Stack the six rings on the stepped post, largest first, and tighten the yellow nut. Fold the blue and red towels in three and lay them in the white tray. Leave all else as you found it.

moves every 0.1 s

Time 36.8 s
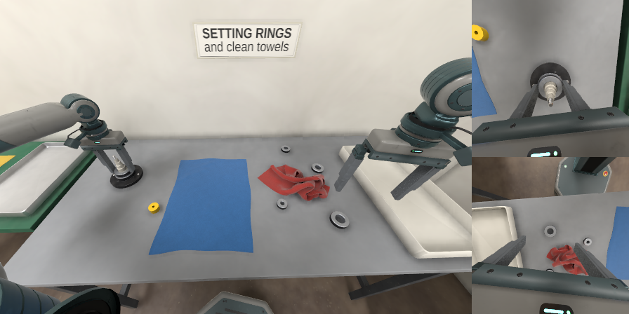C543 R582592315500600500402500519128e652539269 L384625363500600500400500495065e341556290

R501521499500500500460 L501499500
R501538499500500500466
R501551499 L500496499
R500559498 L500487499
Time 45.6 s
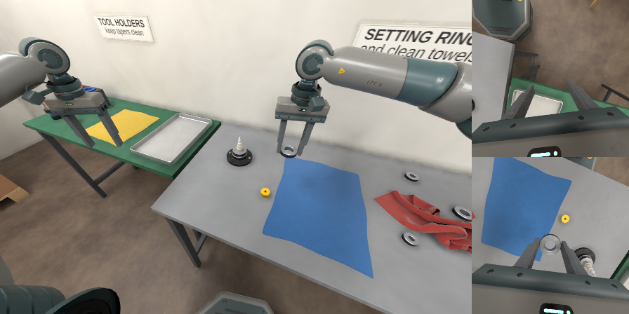C543 R538593356500600499402500519055e611534313 L384592363500600500400500495085e343549293

R440507557
R440508557
R441508556
R445508554
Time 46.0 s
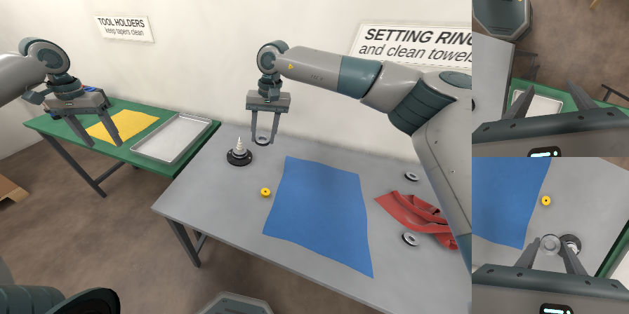C543 R519595375500600498402500519055e586536324 L385592363500600500400500495085e343549292

R450508549
R459507540
R469505530
R482502518
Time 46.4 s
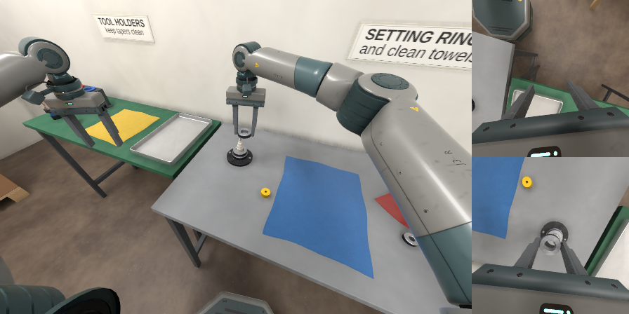C543 R505598389500600499402500519055e564538328 L385592363500600500400500495085e344549292

hold
hold
hold
hold
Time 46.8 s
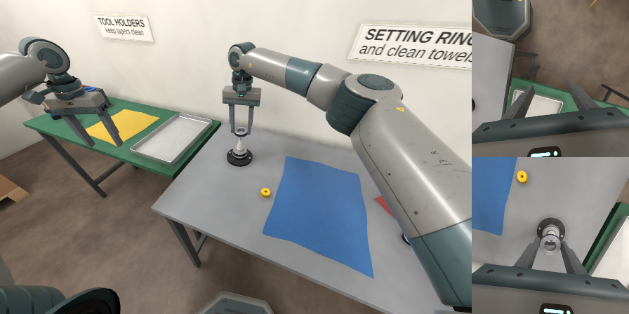C543 R502599391500600500402500519055e560539328 L385592363500600500400500495085e343549292

hold
R499508498
R498518498
R498531498
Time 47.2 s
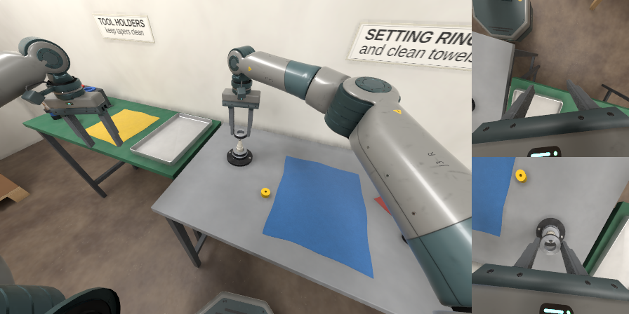C543 R502602391500600500402500519055e560540329 L385592363500600500400500495085e343549293

R499538498
R500538498
R501533498
R501526498
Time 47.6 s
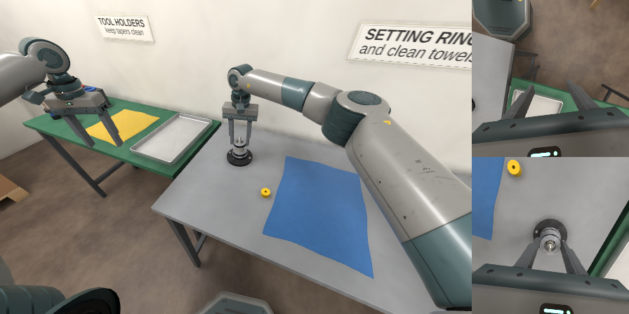C543 R501614391500600500402500519055e561547329 L385592363500600500400500495085e343549292

R501520498
R501516498
R501514499
hold
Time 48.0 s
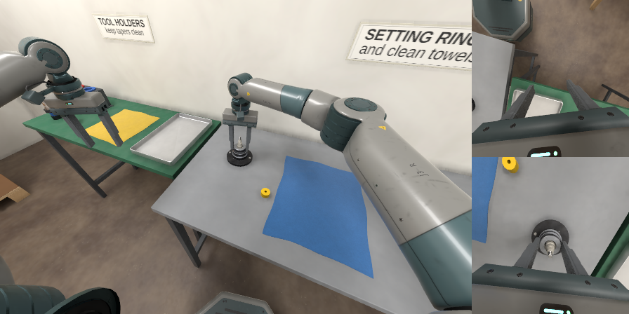C543 R501619391500600500402500519055e561551330 L385592363500600500400500495085e343549293

hold
hold
R501501500500500500522 L509493502
R501499500 L519487507
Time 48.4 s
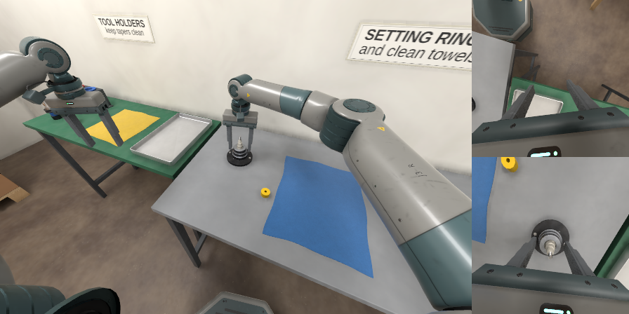C543 R502621392500600500402500519077e561551330 L386591363500600500400500495085e344549293

L536485515
R501496498 L552489521
R501486498 L565495526
R501473498 L572501529
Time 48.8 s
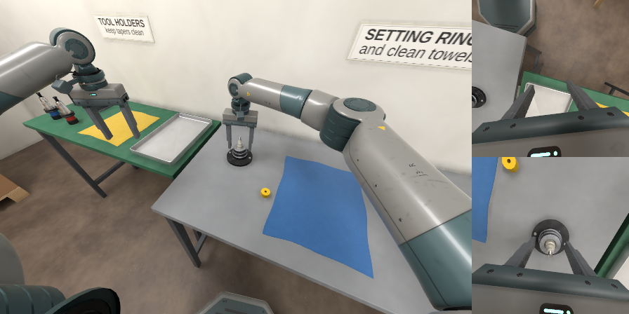C543 R501619391500600500402500519077e561551330 L402588370500600500400500495085e350547304

R502453498 L572506530e542494552
R506439496 L568508528
R524439489500502500500 L557507522
R546448481500503500500 L544505516
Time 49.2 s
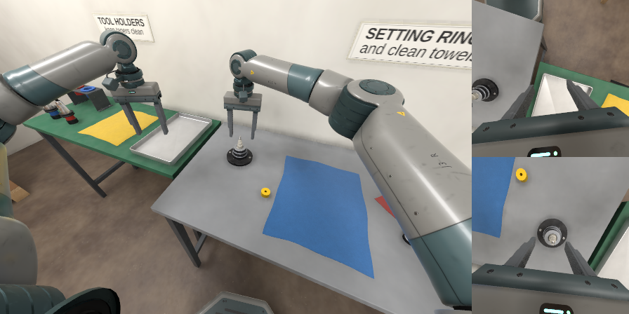C543 R505601390500600500402500520077e563541329 L422591379500600499400500495085e363545320

R567465473500505500500 L527503509
R578479469500505500500e582487482 L514501504
R583490466499505500500
R584496466499505500500
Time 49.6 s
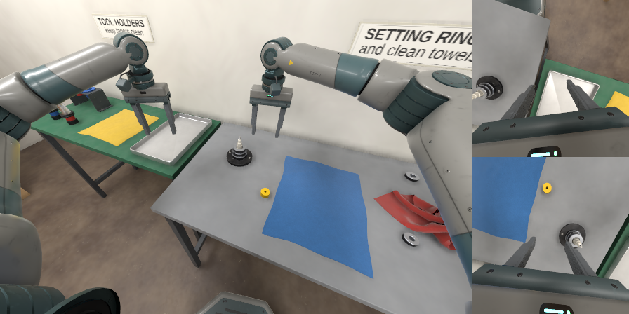C543 R528594381500600501403500525077e587536323 L427592381500600500400500495085e367545324

R585500466499505500500
R586502466499505500500 L501499499
R586504466499505500500
R586505466499505500500
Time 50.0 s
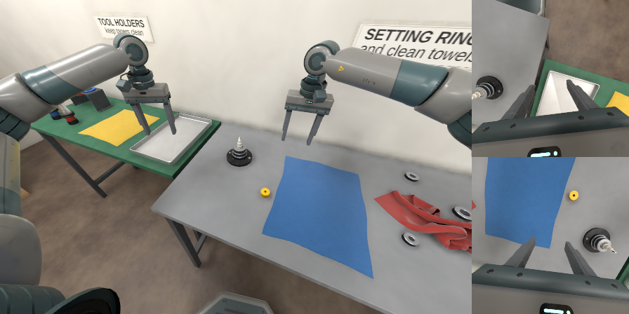C543 R555595371500600501405499530077e613537312 L427592381500600500400500495085e367546324

R585506466499505500500e563506453
R585506466499505500500
R585506466499506500500
R585507466499506500500
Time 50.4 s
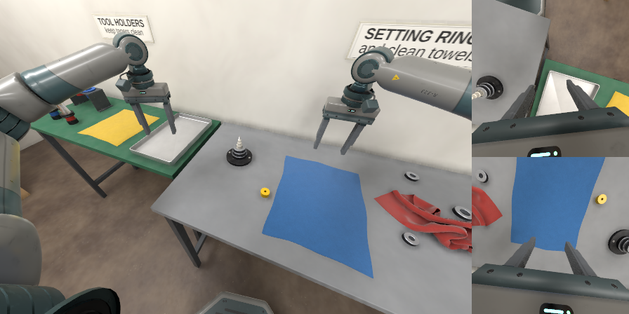C543 R579597362500600501406499535077e633539296 L426592381500600500400500495085e367545324

R584508466499506500500
R584509466499505499500
R583509467500505499500e537510445
R583510467500505499500e533509445
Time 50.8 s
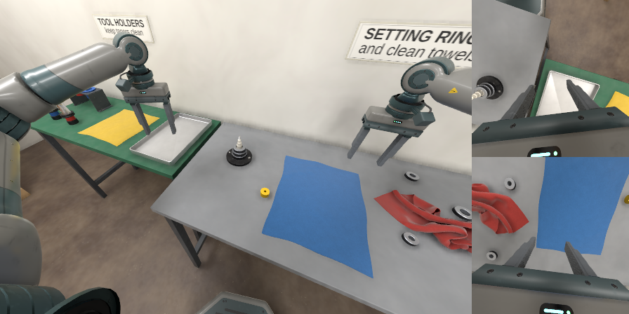C543 R609600350500600501409499541077e647543278 L426592381500600500400500495085e367545324

R583510467500505500500
R583511467499505500500
R583512466499505500500
R583512467500505499500
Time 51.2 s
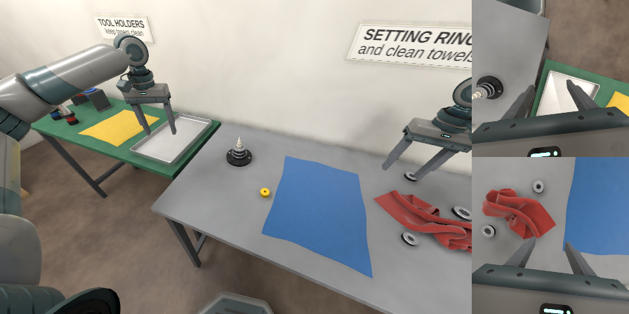C543 R632604342499600500411499545077e656547260 L426592381500600500400500495085e367546324

R583513467500505499500
R583514467500505499500
R582516467500506499500e509507466
R581517468500506499500e506504472
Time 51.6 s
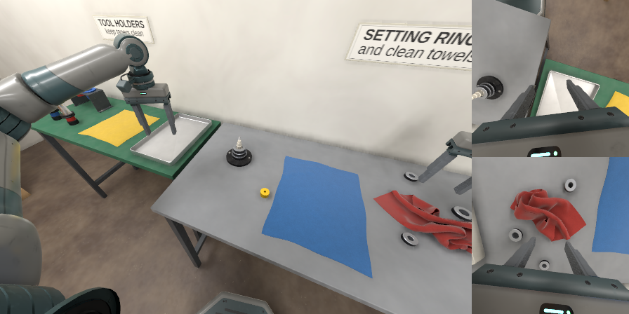C543 R662609330499600500414499551077e661551247 L426592381500600500400500495085e366546324

R577519469500505499500
R571520472500505499500
R558519477
R543517483500503499500
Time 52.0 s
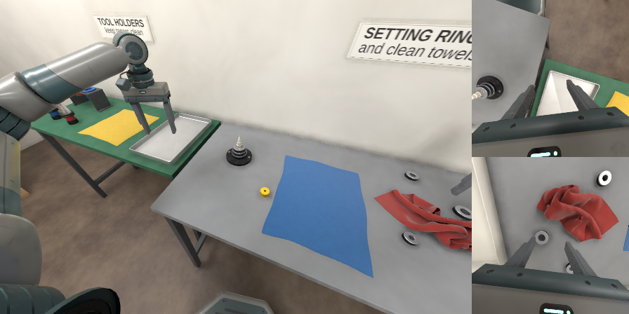C543 R684615322499600500417499555077e662551240 L426591381500600500400500495085e367545324

R525512489
hold
hold
hold
hold
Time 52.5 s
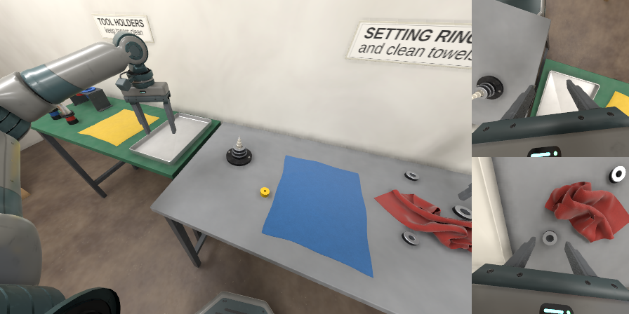C543 R688617320499600500417499556077e662552239 L426591381500600500400500495085e367545324

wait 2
L498500499
R498498500 L497500499
R497498500
hold
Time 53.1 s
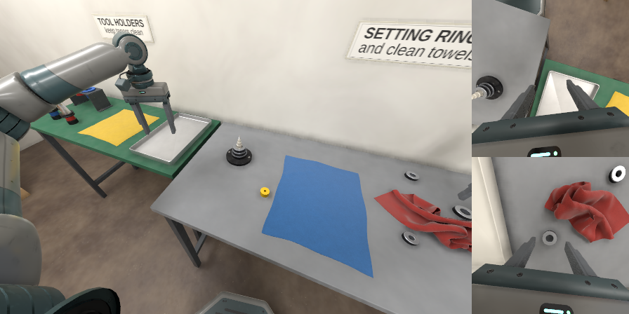C543 R688617320500600500417500556077e662552239 L426591381500600500400500495085e366545324

R498498500
hold
hold
R500507499
R500517499
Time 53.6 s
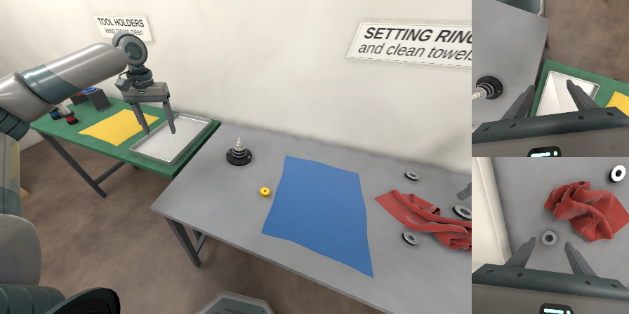C543 R688618320500600500417500556077e662552239 L426591381500600500400500495085e366545324

R501526499
R501529499
R501529499
R501526499
